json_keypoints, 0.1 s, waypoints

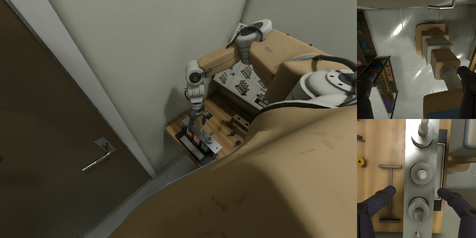R 281 -362 990, -24 1 -97, 0 100 1, 67, tips 0 -42 146, 0 42 147. L 332 230 1364, -18 0 -98, 0 -100 0, 126, tips 0 75 146, 0 -74 147. Base. Head -40 55. Camera 71 -48 1585, 44 -37 -82, -64 -77 0
{"right": {"points": [309.7, -362.3, 1106.6, 281.1, -404.9, 989.8, 281.2, -318.1, 990.3], "thumb": [0.0, -41.7, 146.4], "index": [0.0, 41.6, 146.5]}, "left": {"points": [354.0, 229.5, 1481.5, 332.3, 156.6, 1363.4, 332.1, 302.7, 1363.6], "thumb": [0.0, 74.6, 146.0], "index": [0.0, -74.0, 146.6]}, "base": [0.0, 0.0, 0.000], "head": [-0.697, 0.959]}

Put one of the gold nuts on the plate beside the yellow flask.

{"right": {"points": [318.3, -367.1, 1112.0, 289.9, -409.4, 995.0, 290.0, -322.6, 995.8], "thumb": [0.0, -41.9, 146.4], "index": [0.0, 41.3, 146.5]}, "left": {"points": [354.4, 229.5, 1481.5, 332.7, 156.6, 1363.4, 332.7, 302.7, 1363.5]}, "base": [0.2, 0.1, 0.000], "head": [-0.693, 0.955]}
